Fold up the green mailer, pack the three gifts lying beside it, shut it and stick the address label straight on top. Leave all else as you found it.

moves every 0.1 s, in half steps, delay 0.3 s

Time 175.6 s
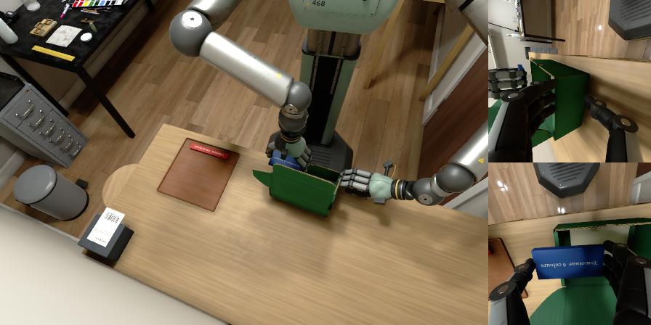C562 R523711357498600498591501458104t500437645i523559647m500559646r477558646e467609387 L565725342424555534550583476043t500531645i523471646m500471647r477471647e660640367

R505550475e527530494
R497560490e515538500
R496564499e507550504
R498560501 Lr500506499
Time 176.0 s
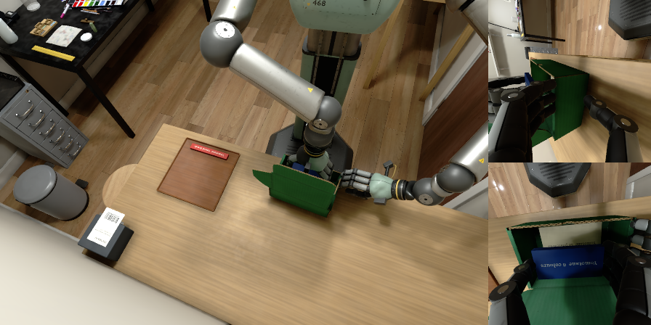C562 R534716348499600498591501458104t500437645i523559647m500559646r477558646e478614384 L565725342424555534550583476043t500531645i523471646m500471646r477471647e660639367

R499552502
R498538501
R498520501
Rt500518502r500489502
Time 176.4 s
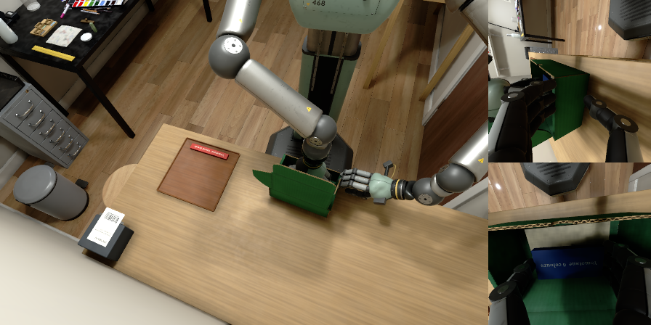C562 R533728347499600498591500457104t500437645i523559647m500559646r477558646e480622384 L565725342424555534550583476043t500531645i523471646m500471646r477471647e660639367

hold
Li500512498
R500500500500500500500
hold
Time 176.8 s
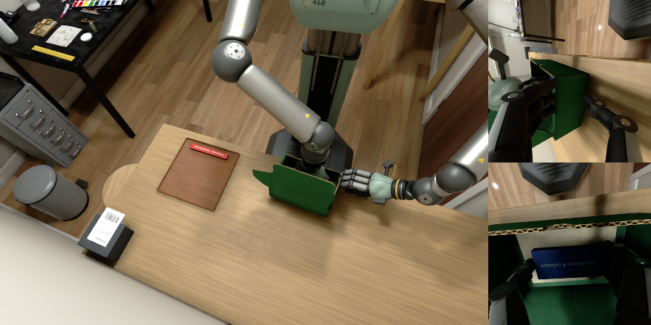C562 R533733347500600498591499458104t500437645i523559647m500558646r477558646e480625384 L565725342424555534550583476043t500531645i523471646m500471646r477471646e660639367

Lm500509499
hold
R498498501500500500500
Li500513498
